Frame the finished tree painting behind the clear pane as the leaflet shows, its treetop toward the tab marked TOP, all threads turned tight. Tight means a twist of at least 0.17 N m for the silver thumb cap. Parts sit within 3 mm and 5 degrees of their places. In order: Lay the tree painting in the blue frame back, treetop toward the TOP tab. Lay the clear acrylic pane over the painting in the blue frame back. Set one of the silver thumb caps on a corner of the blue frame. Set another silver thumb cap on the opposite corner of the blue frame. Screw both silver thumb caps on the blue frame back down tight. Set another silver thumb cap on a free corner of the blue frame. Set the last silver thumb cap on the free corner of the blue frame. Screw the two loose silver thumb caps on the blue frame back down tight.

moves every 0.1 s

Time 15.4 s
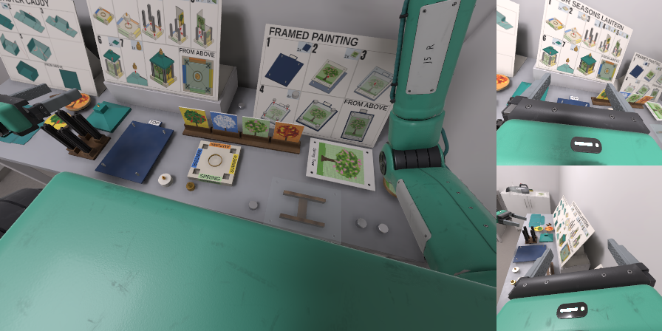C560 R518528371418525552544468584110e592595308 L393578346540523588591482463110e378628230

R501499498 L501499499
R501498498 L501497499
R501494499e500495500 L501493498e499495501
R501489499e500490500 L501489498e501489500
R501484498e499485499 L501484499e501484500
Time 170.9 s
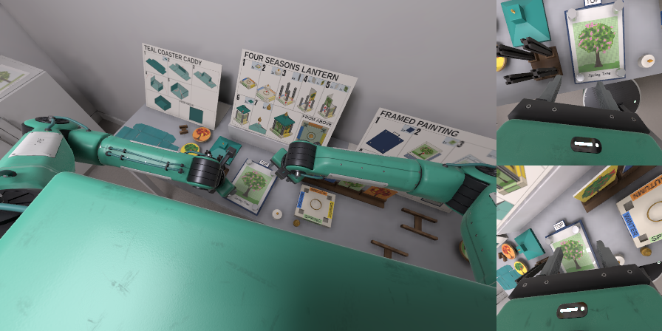C560 R531658336491593535571531436068e621596289 L481663325518594531569510428069e382596323

R505475481515493502500 L500479499513500492500
R504480485511494501500 L501483499510500494500
R503487491507496500500 L501489499507500496500
R501494496504498500500e503496498
R500498498501500500503
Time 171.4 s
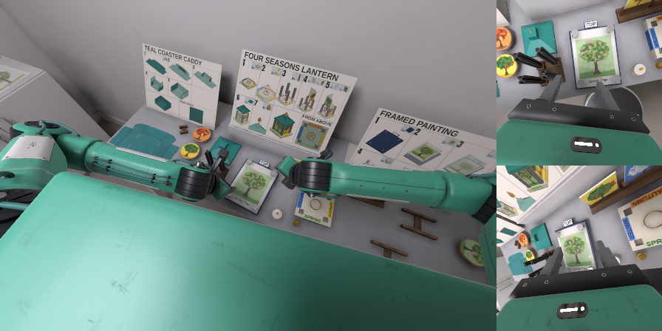C560 R532651330487587548575541448068e629595283 L481657325525587543570514430069e377596320

hold
L500499499
hold
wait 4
R501501500
hold
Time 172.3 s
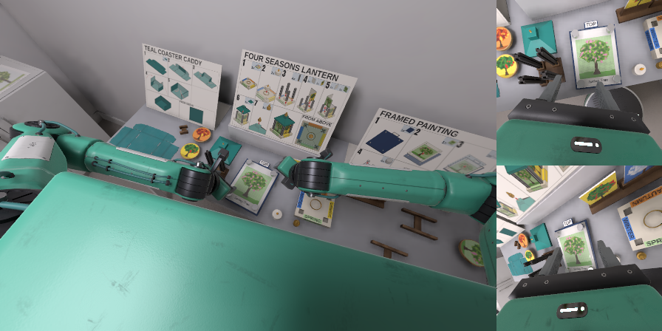C560 R532651331487587548575540447071e629595283 L481657325525587543570514430069e377596320

hold
hold
hold
hold
hold
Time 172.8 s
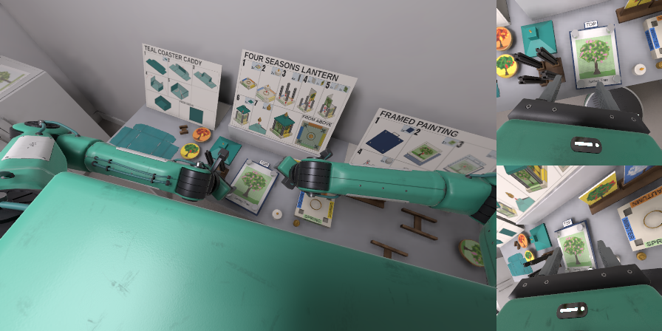C560 R532651331487587548575540447071e629595283 L481657325525587543570514430069e377596320

R500499499
hold
hold
hold
hold
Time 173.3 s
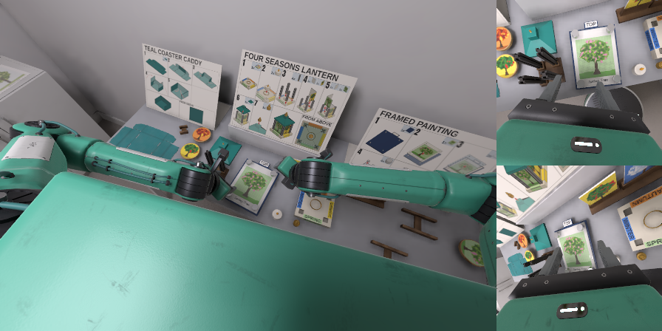C560 R532651331487587548575540447071e629595283 L481657325525587543570514430069e377596320

done
